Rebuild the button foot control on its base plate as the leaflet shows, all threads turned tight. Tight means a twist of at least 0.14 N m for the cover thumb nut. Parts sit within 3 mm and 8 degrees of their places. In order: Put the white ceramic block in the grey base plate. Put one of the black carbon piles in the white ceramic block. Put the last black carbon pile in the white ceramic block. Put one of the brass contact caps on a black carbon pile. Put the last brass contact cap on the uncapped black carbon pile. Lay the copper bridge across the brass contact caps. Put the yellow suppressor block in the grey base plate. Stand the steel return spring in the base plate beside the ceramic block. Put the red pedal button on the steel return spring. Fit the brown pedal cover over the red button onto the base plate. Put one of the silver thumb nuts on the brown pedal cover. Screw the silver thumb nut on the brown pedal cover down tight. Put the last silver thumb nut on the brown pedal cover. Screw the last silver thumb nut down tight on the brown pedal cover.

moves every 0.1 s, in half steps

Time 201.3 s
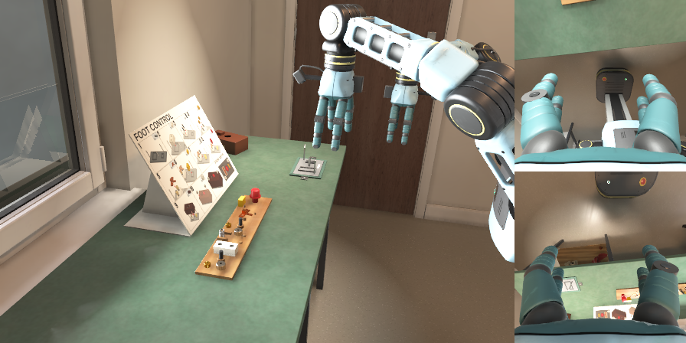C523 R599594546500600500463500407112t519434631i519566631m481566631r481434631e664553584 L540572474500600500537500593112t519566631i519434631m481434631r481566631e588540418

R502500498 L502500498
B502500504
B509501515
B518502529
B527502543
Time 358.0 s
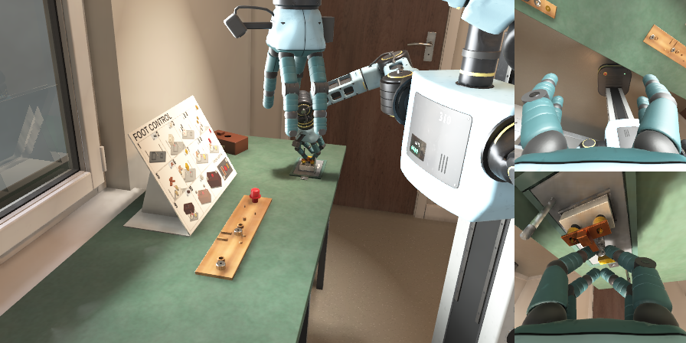C523 R551642626524591533418500557010t519488631i519513632m481507629r481493629e606559590 L512540400500600500481500598112t519566631i519434631m481434631r481566631e580509376

R502518498
hold
hold
hold
Rt500504499i500493498
R502496500500498500500t500501500i500498499m500499500r500501500
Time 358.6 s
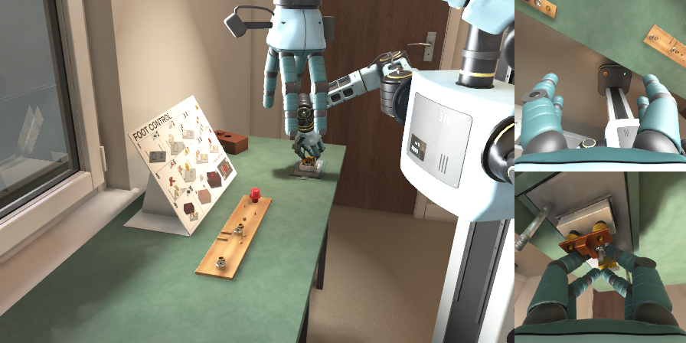C523 R551644625523591533418500557010t519487631i519513632m481507629r481493629e605559590 L512540400500600500481500598112t519566631i519434631m481434631r481566631e580509376

Rt500499500i500501500m500501500r500499500
Rt500497500i500503500m500503500r500497500
Rt500495500i500505500m500506500r500494500
Rt500495499i500505499m500508501r500492501
Rt500497499i500503499m500507501r500493501
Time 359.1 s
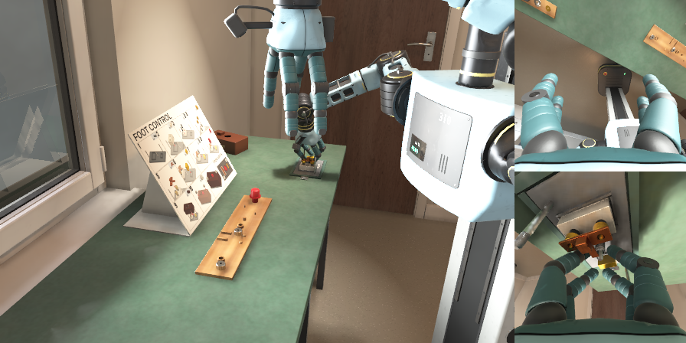C523 R551644626523591533418500557019t519483632i519518632m481512629r481488629e605559590 L512540400500600500481500598112t519566631i519434631m481434631r481566631e580509376

Rm500505501r500494501
Rm500503501r500496501
R502496498i500499500m500502501
R502484498m500502501
R502468498
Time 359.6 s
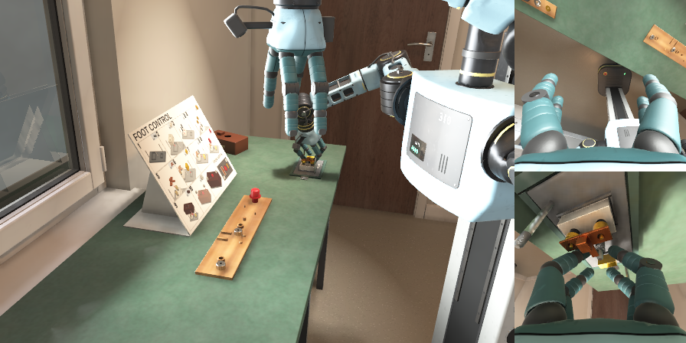C523 R551643626523591533418500557021t519482631i519518631m481517631r481483631e605559590 L512540400500600500481500598112t519566631i519434631m481434631r481566631e580509376

R498452494
R491440485500504502500t500494500i500507500m500507500r500493500e516496495
R475444459496510504500t500492500i500509500m500509500r500491500e502506500
R458456432490518507500i500508500
R442472409489524509500
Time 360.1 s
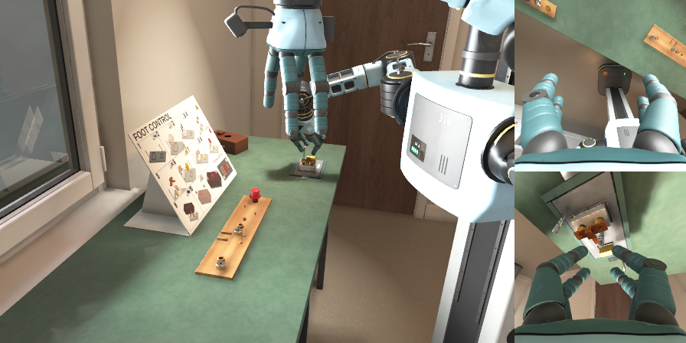C523 R548633620522593530421500561034t519475631i519525631m481525631r481475631e607559589 L512540400500600500481500598112t519566631i519434631m481434631r481566631e580509377

R438486398487526511500
R435492392487528513500
R435496390487528513500
R433498390487528513500e446518509
R433500390487528515500
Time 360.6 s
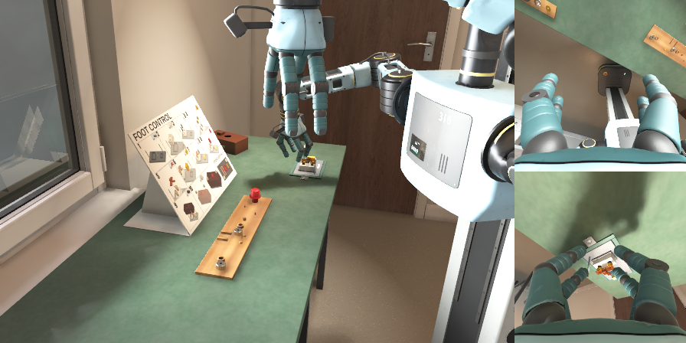C523 R533631596519597517435500576037t519474631i519526631m481527631r481473631e597561591 L512540400500600500481500598112t519566631i519434631m481434631r481566631e580509376

R433500390487528515500
R433500390489528517500
R433500388489530517500
R433500388491530517500
R435500390491528517500
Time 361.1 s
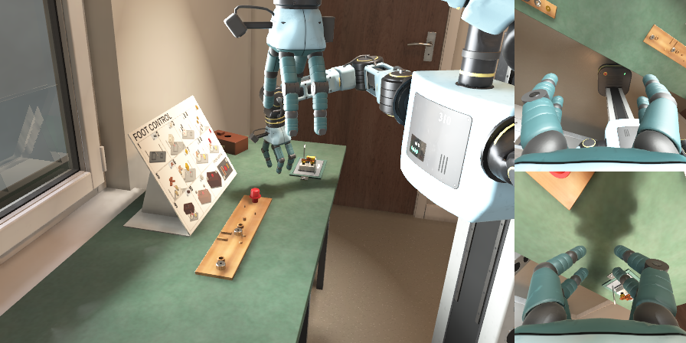C523 R518631572511599506453500588037t519474631i519527631m481527631r481473631e584563591 L512540400500600500481500598112t519566631i519434631m481434631r481566631e581509376

R435502394491526517500
R444506405493524516500
R455512423493520514500
R471516448
R484516473496506506500
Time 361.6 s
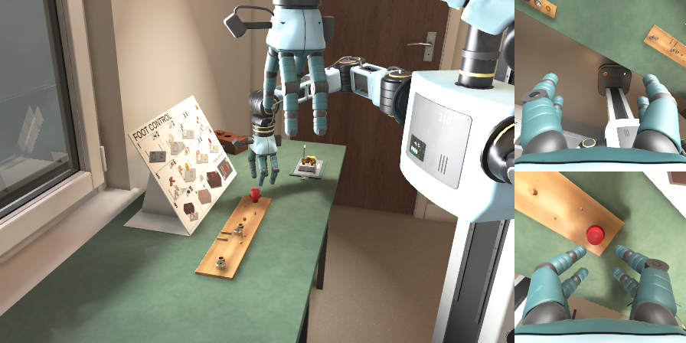C523 R506633553501600501468500595037t519474631i519527631m481527631r481473631e572564589 L512540400500600500481500598112t519566631i519434631m481434631r481566631e581509376

R495512488
R500506496
R502502498
hold
hold
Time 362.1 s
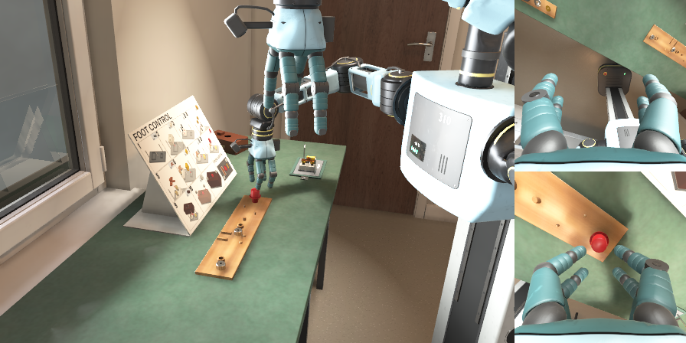C523 R505635552500600500469500595037t519474631i519527631m481527631r481473631e570564589 L512540400500600500481500598112t519566631i519434631m481434631r481566631e581509376

R502506498
R504516496
R504526496
R504532496
R502528498
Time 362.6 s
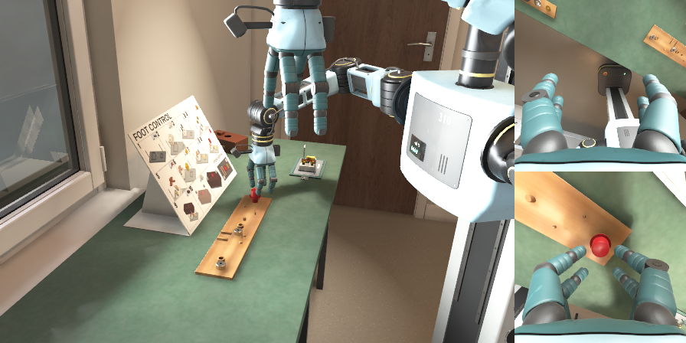C523 R505640551500600500469500595037t519474631i519527631m481527631r481473631e570564589 L512540400500600500481500598112t519566631i519434631m481434631r481566631e581509376

R502520498
hold
hold
hold
Rt500505500i500494500m500494500r500505500
Rt500511500i500489500m500488500r500511500
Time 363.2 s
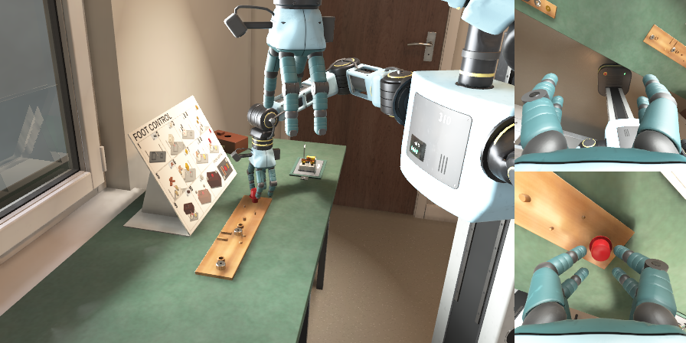C523 R505642551500600500469500595033t519476631i519524631m481525631r481475631e569565588 L512540400500600500481500598112t519566631i519434631m481434631r481566631e581509376

R502500498t500501500i500498500m500497500r500502500
Rt500504499i500492498m500492498r500508498
Rt500499500i500500499m500496500r500504500
Rt500499500i500500501r500504500
R502498500i500502501r500502501
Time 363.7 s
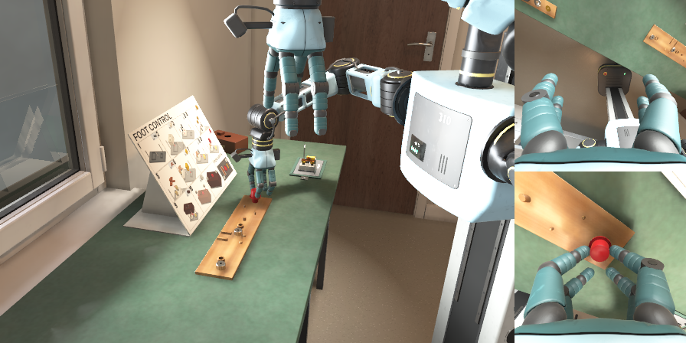C523 R505642551500600500469500595026t519479631i519520631m481516631r481483630e569565588 L512540400500600500481500598112t519566631i519434631m481434631r481566631e581509376

Rt500502500i500497500m500498499r500501500
Rt500507499i500490497m500492497r500507498
Rt500511497i500484494m500486494r500513495
Rt500511496i500484494m500486494r500514494
Rt500511496i500483494m500489495r500511495
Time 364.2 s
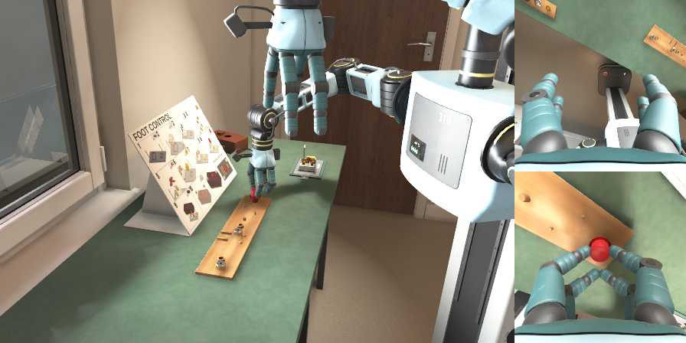C523 R505642551500600500469500595020t519482630i519518630m481505627r481493627e569565588 L512540400500600500481500598112t519566631i519434631m481434631r481566631e581509376

Rm500494498r500506498
Rt500510497r500506498
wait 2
R502486498
R504474502
R513464515
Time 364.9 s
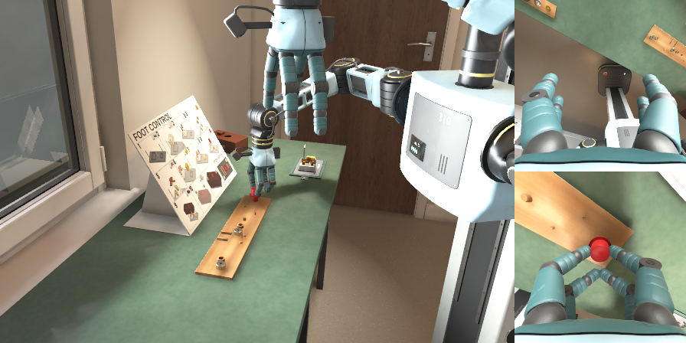C523 R506640551500600500469500595020t519481630i519518631m481505628r481493628e569564589 L512540400500600500481500598112t519566631i519434631m481434631r481566631e581509376

R526462534
R544462563502502500500
R557466585e591496515 Le498500502
R568470598e603500510
R572476600500502498500
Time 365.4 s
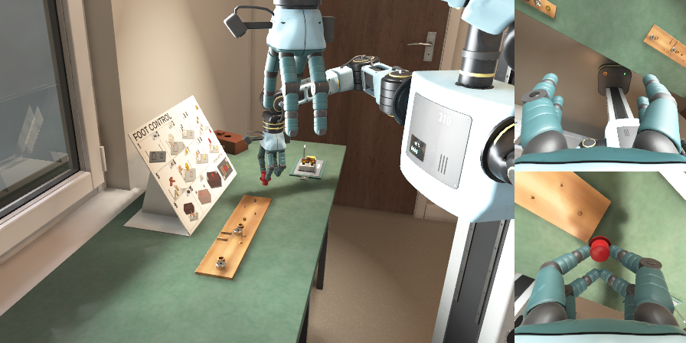C523 R515633565499600500469499595020t519481630i519518631m481505628r481493628e586563591 L512540400500600500481500598112t519566631i519434631m481434631r481566631e581509377

R572478602500504498500
R572478604
R572478604
R572478604e577498485
R572478604502502500500e569502480
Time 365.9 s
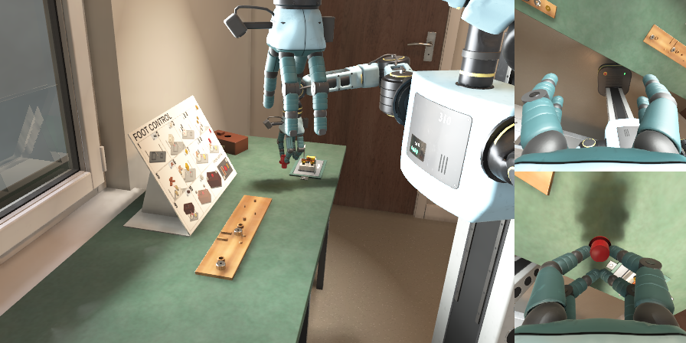C523 R530628588500600500471500596020t519481630i519518631m481505628r481493628e606562590 L512540400500600500481500598112t519566631i519434631m481434631r481566631e581509377

R572478604
R572480604
R570482602500502500500
R570490600e533498486
R566498594502504498500e521504491
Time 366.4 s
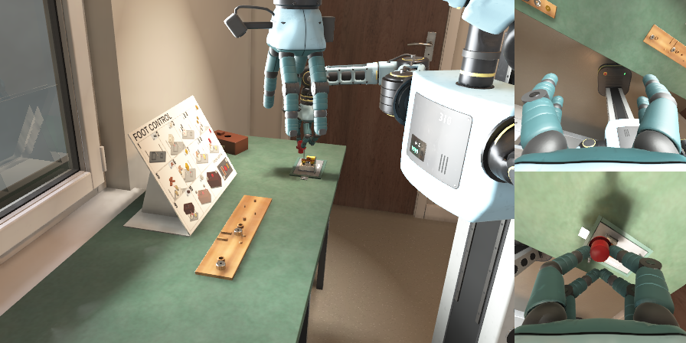C523 R545624611499600499472501596020t519482630i519518631m481505628r481493628e618561586 L512540400500600500481500598112t519566631i519434631m481434631r481566631e580509377

R557514579
R544526559
R526528534
R513524515
R504514504
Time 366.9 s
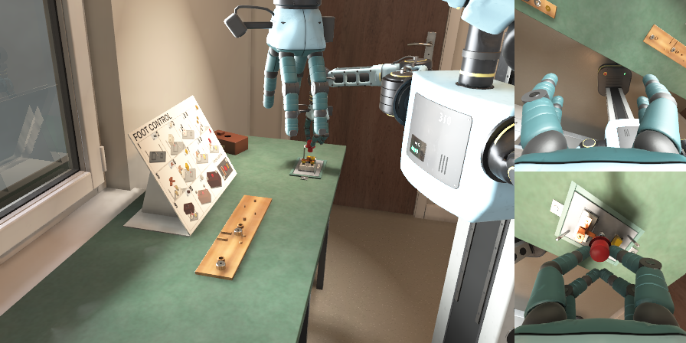C523 R554629623500600500474500596020t519482630i519518631m481505628r481493628e619563585 L512540400500600500481500598112t519566631i519434631m481434631r481566631e580509377

hold
hold
hold
R500508500
R500518502500500502500
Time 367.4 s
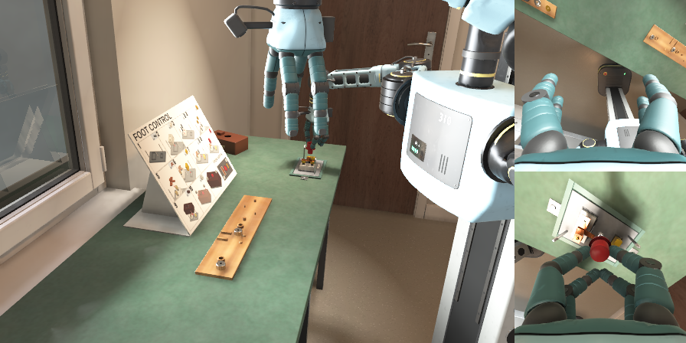C523 R554631624500600500474500596020t519482630i519518631m481505628r481493628e619563585 L512540400500600500481500598112t519566631i519434631m481434631r481566631e580509377

R500528502
R500530500
R500526500
R500520498
hold
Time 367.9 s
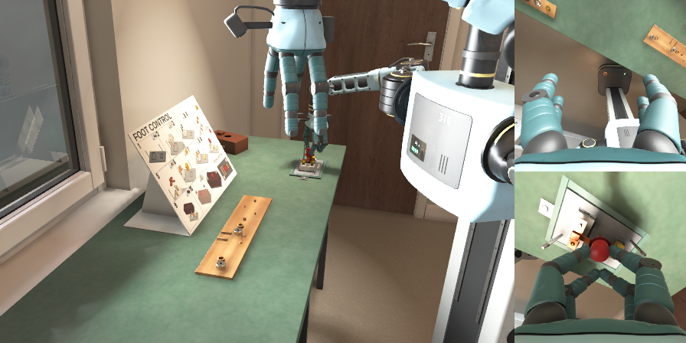C523 R553637624500600500474500596020t519481630i519518631m481505628r481493628e617564586 L512540400500600500481500598112t519566631i519434631m481434631r481566631e580509377

R502504500
R502500500
hold
hold
Rt500505499i500492498m500497499r500503499
R502498500500498500500t500499500i500501500m500499500r500499500
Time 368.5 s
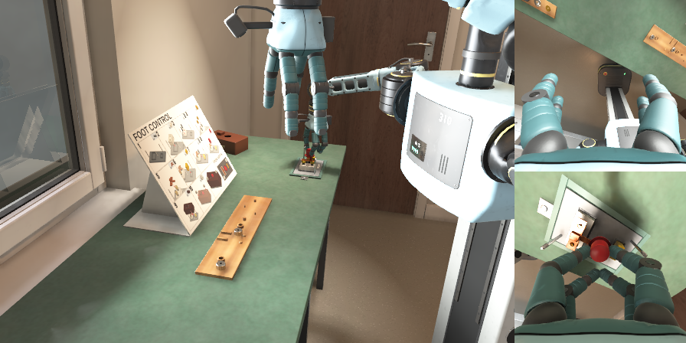C523 R554637624500600500473500596021t519481630i519518631m481505628r481493628e617564586 L512540400500600500481500598112t519566631i519434631m481434631r481566631e580509377

Rt500498500i500502500m500502500r500498500
Rt500496500i500504500m500504500r500496500
Rt500493500i500506500m500514501r500489501
Rt500493500i500506500m500515502r500487502
Rt500498501i500503500m500514503r500488503
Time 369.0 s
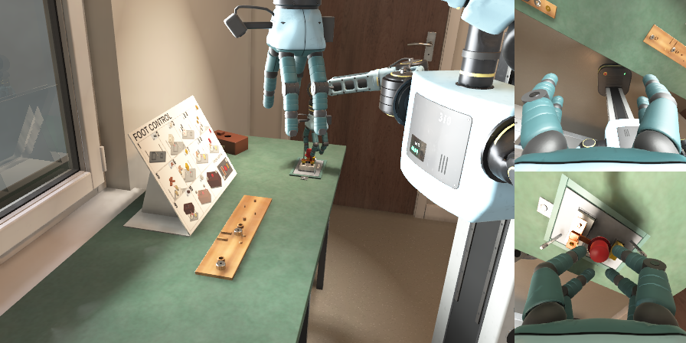C523 R554637624500600500473500596035t519473631i519524631m481517629r481482629e617564586 L512540400500600500481500598112t519566631i519434631m481434631r481566631e580509377

R502498498t500501500m500509502r500492502
Rr500495501
R502496498t500501500m500503501
R502488498e500506500
R502476498
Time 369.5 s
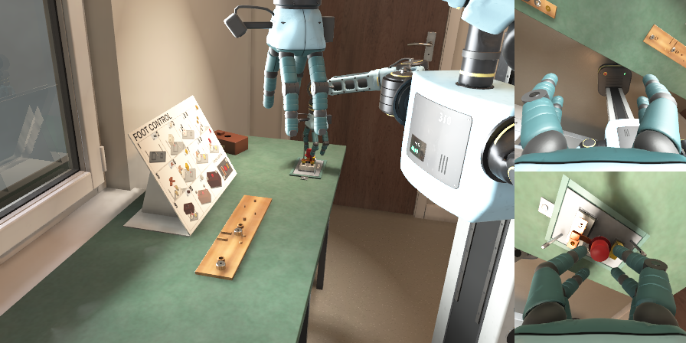C523 R553636624500600500473500596034t519475631i519525631m481524631r481476631e618564586 L512540400500600500481500598112t519566631i519434631m481434631r481566631e580509377

R502458500m500501500
R502442500
R502438500
R502442498
R502458498e502498500
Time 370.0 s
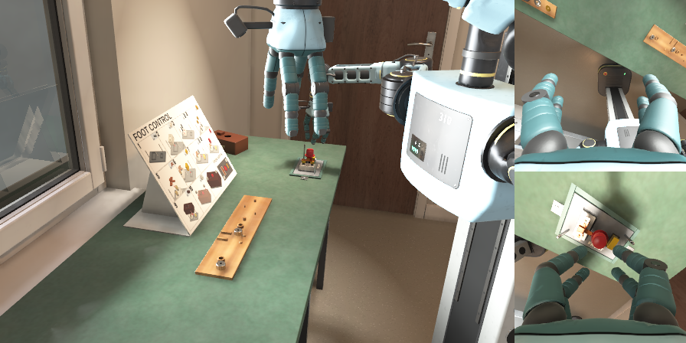C523 R554625624500600500473500596034t519475631i519525631m481525631r481475631e619561585 L512540400500600500481500598112t519566631i519434631m481434631r481566631e580509377

R502472498
R502484500
hold
hold
hold
hold
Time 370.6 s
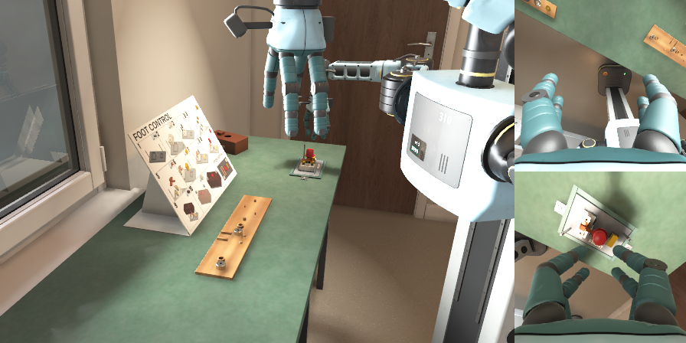C523 R554622624500600500473500596034t519475631i519525631m481525631r481475631e619562585 L512540400500600500481500598112t519566631i519434631m481434631r481566631e580509377

B497496503
B492490509
R502500500 B486482516
B480475521
B475468527
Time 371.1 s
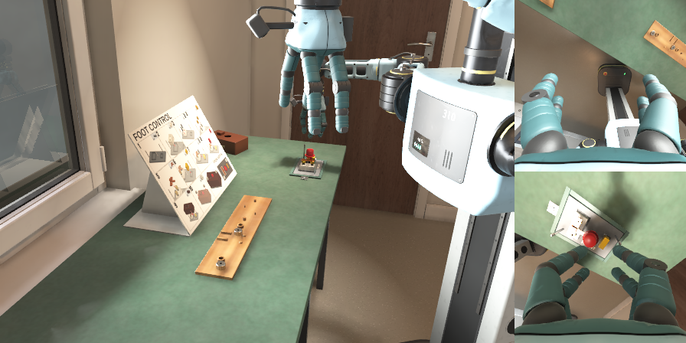C523 R551622630500600500468500595034t519475631i519525631m481525631r481475631e618562592 L520540404500600500476500597112t519566631i519434631m481434631r481566631e588509383

B471462532
B468457537
B464452541
B461449544
B459446546
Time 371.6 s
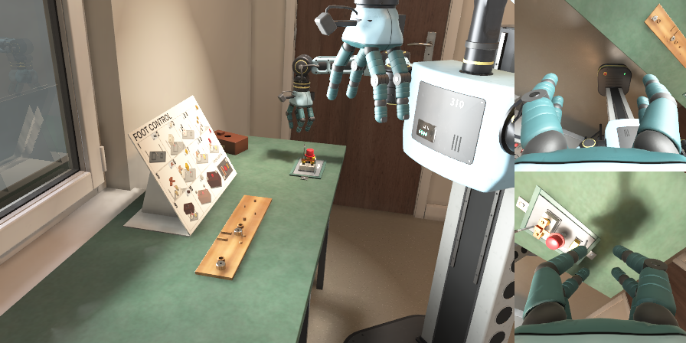C523 R540622647500600500454500589034t519475631i519525631m481525631r481475631e613562618 L543540419500600500462500593112t519566631i519434631m481434631r481566631e613509406

B459444548
B458443549
B458443548
B459444547
B461447545
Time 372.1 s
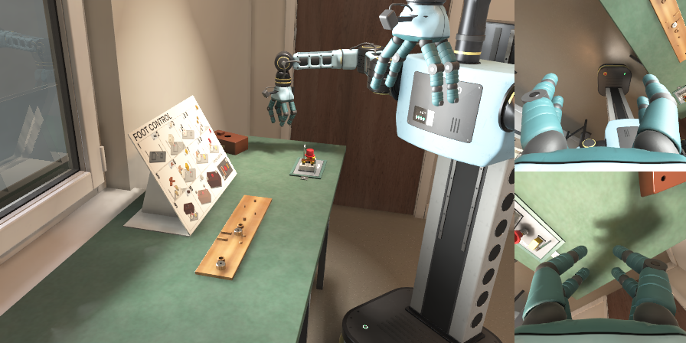C523 R524622665500600500439500579034t519475631i519525631m481525631r481475631e601562649 L568540441500600500446500584112t519566631i519434631m481434631r481566631e638509441

B463451542
B466456538
B470461534
B474466529
B479472524
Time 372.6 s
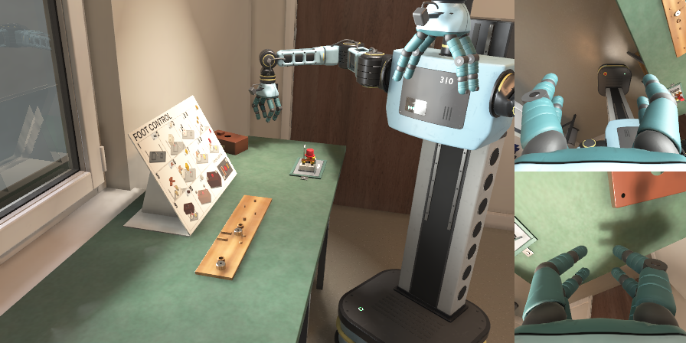C523 R511622676500600500430500571034t519475631i519525631m481525631r481475631e588562671 L583540460500600500436500577112t519566631i519434631m481434631r481566631e654509470

B484480518
B490487511
hold
hold
hold
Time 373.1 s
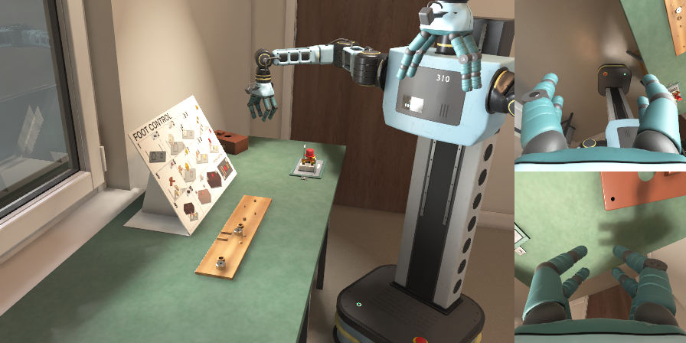C523 R508622678500600500428500569034t519475631i519525631m481525631r481475631e584562677 L586540463500600500434500575112t519566631i519434631m481434631r481566631e657509478

hold
hold
hold
hold
hold
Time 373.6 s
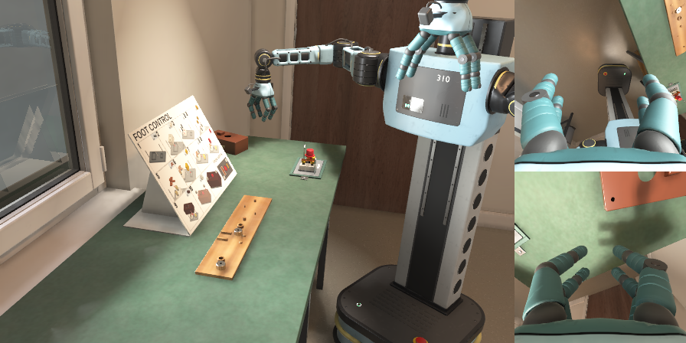C523 R508622678500600500428500569034t519475631i519525631m481525631r481475631e584562677 L585540464500600500434500575112t519566631i519434631m481434631r481566631e657509478

R500488498500502500500
R496480498500508500500t500494500i500506500m500506500r500494500
R486478497500520500500t500482500i500518500m500518500r500482500
R474486494500534500500t500471500i500529500m500529500r500471500
R459498490500550500500t500471500i500531500m500530500r500469500
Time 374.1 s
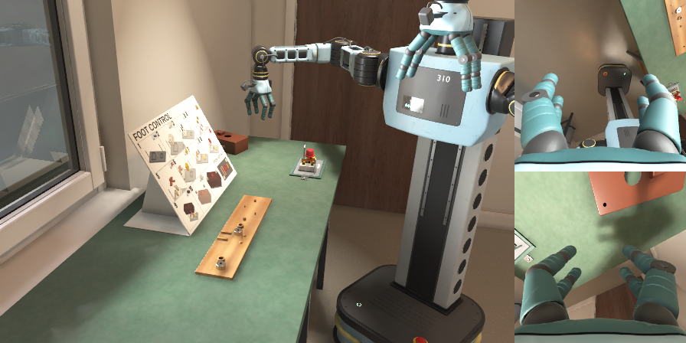C523 R504619677500600500438500578073t519454632i519543632m481543632r481457632e582561677 L585540464500600500434500575112t519566631i519434631m481434631r481566631e657509478

R447508487500564500500t500480499e445506491
R435516486500578502500i500512499m500512499e433508486
R427518482502588502500e425508481
R425520483502592502500t500499500e420506477
R427520482502590502500e424504473
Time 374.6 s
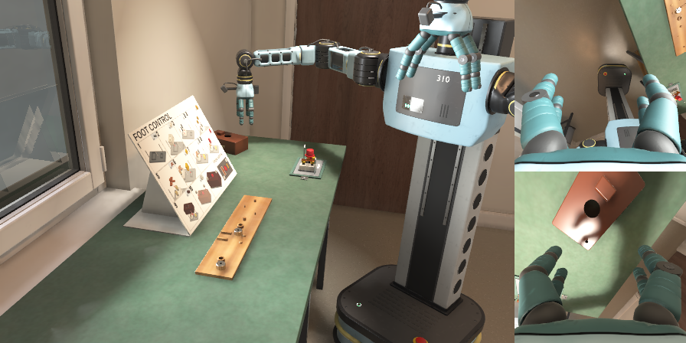C523 R489623674501600500495500600104t519440631i519560631m481560631r481440631e567562673 L585540464500600500434500575112t519566631i519434631m481434631r481566631e657509478

R433518484500582502500e430504470
R439514486500572502500e436504468
R449512489500562502500
R457512491502554502500
R465514492502544502500
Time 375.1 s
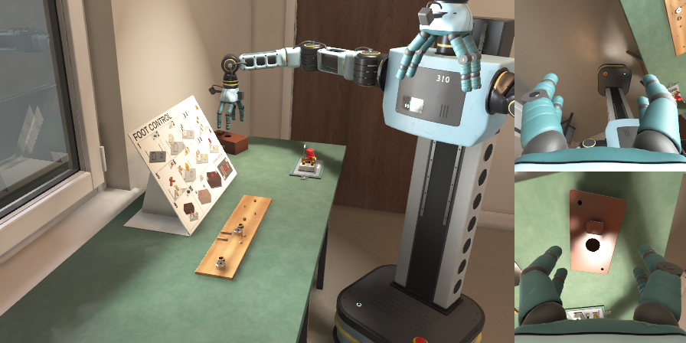C523 R477627671500600500545500590104t519440631i519560631m481560631r481440631e554563667 L585540464500600500434500575112t519566631i519434631m481434631r481566631e657509478

R474516494502534502500
R484518495500522500500
R492518498500512500500
R498514498
hold
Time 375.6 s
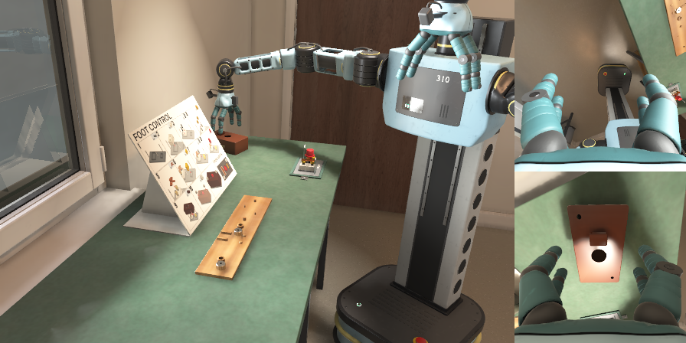C523 R473631670501600500556500583104t519440631i519560631m481560631r481440631e548563663 L585540464500600500434500575112t519566631i519434631m481434631r481566631e657509478

R502502500
hold
R502498500
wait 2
R502510498
R502524496
R502540496
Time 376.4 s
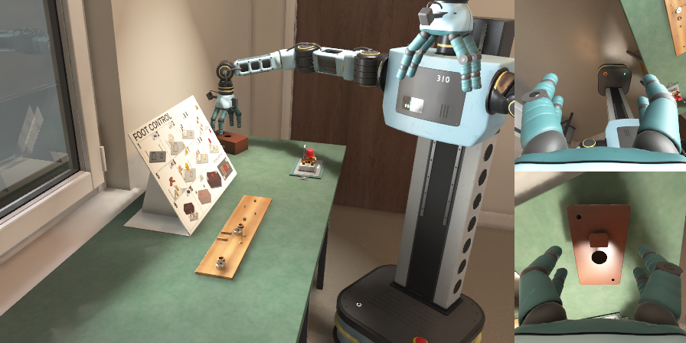C523 R473633670500600500556500583104t519440631i519560631m481560631r481440631e548563663 L585540464500600500434500575112t519566631i519434631m481434631r481566631e657509478

R502546498
R502542498500500502500
R502530500
hold
R502504500
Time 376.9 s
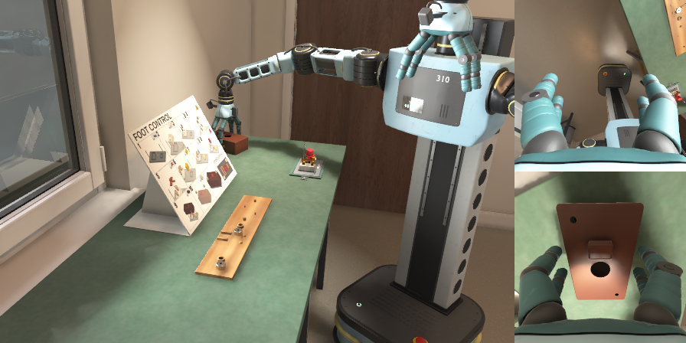C523 R473641670500600500556500583104t519440631i519560631m481560631r481440631e546564662 L585540464500600500434500575112t519566631i519434631m481434631r481566631e657509478

hold
Rt500506500i500494500m500494500r500506500
Rt500512500i500488500m500488500r500512500
R504498500t500512500i500488500m500488500r500512500
Rt500503501i500496501m500496501r500504501
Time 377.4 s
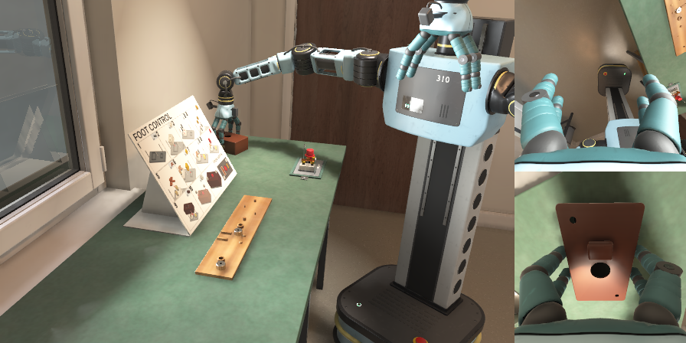C523 R473641670500600500556500583085t519450631i519551631m481551631r481449631e546564662 L585540464500600500434500575112t519566631i519434631m481434631r481566631e657509478

Rt500511501i500482501m500482501r500517501
Rt500522500i500466498m500466498r500533498
Rt500530497i500456493m500456493r500544493
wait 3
R502488500t500527498
R502474500
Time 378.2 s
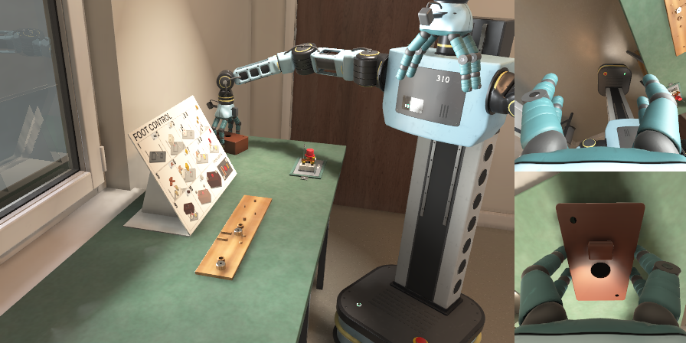C523 R473641670500600500556500583081t519452631i519549632m481549632r481452632e546564662 L585540464500600500434500575112t519566631i519434631m481434631r481566631e657509478

R502456500
R502448500
R504452500
R502464498
hold
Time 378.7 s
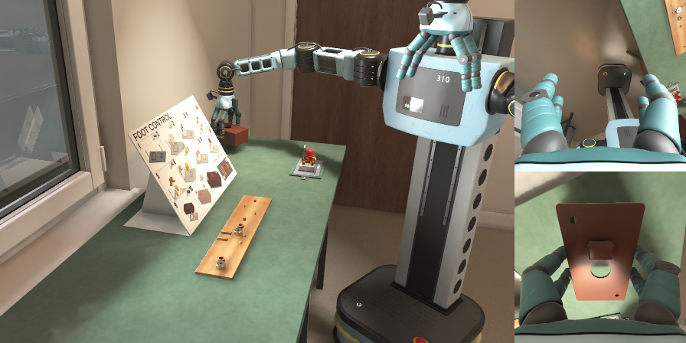C523 R473632670500600500556500583081t519452631i519549632m481549632r481452632e549563663 L585540464500600500434500575112t519566631i519434631m481434631r481566631e657509478

R502490500
hold
hold
hold
B500501499
B503506496
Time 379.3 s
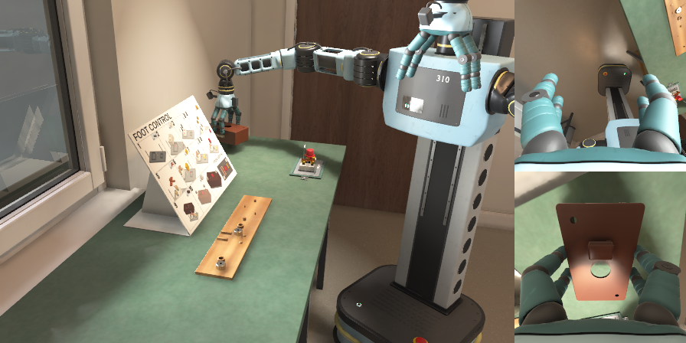C523 R473631670500600500556500583081t519452631i519549632m481549632r481452632e549563663 L585540464500600500434500575112t519566631i519434631m481434631r481566631e657509478

B509516489
B516528480
B521539472
B526547467
B530552463
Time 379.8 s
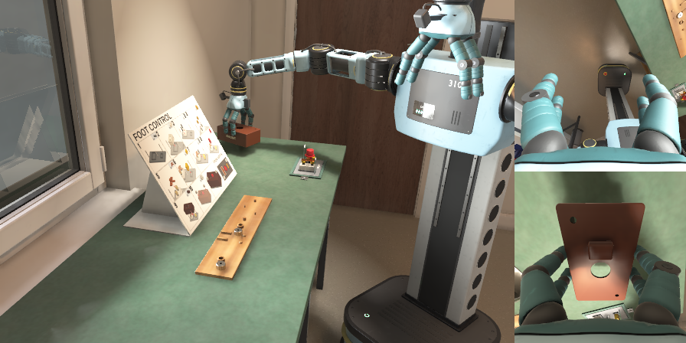C523 R487631664500600500564500577081t519452631i519549632m481549632r481452632e560563653 L580540448500600500441500581112t519566631i519434631m481434631r481566631e653509459

B532555461
B532556460
B530554462
B527549465
B523541470
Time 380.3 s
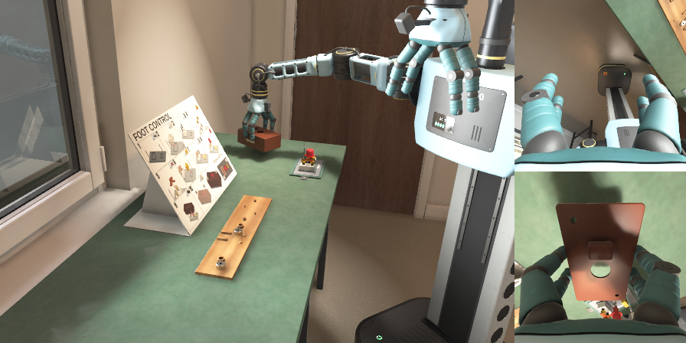C523 R506631652500600500574500568081t519452631i519549632m481549632r481452632e577563631 L568540426500600500453500588112t519566631i519434631m481434631r481566631e642509427

B518532476
B512522484
B506511493
hold
hold
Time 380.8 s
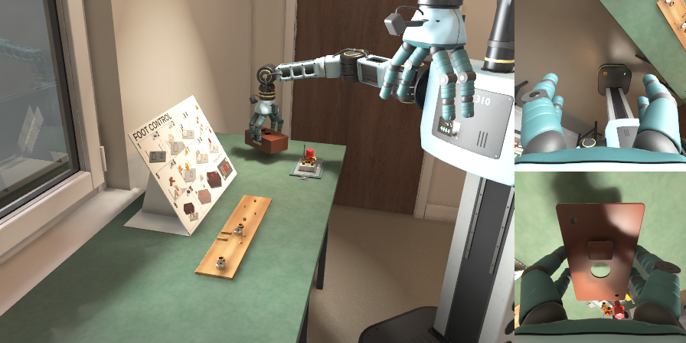C523 R511631649500600500576500565081t519452631i519549632m481549632r481452632e582563623 L564540421500600500456500590112t519566631i519434631m481434631r481566631e637509415

hold
hold
hold
L504500496
hold
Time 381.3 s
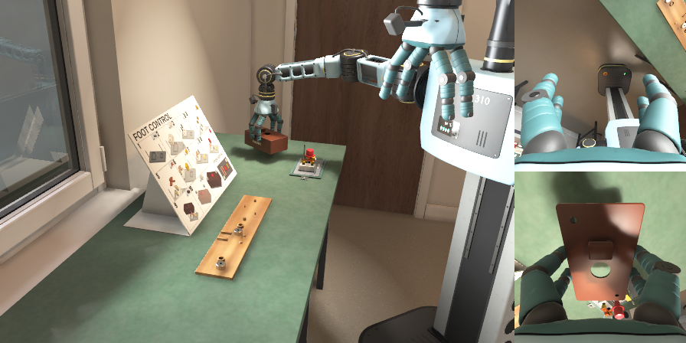C523 R511631649500600500576500565081t519452631i519549632m481549632r481452632e582563623 L564540421500600500456500590112t519566631i519434631m481434631r481566631e637509416

hold
hold
hold
R502482498
R504468498500498500500
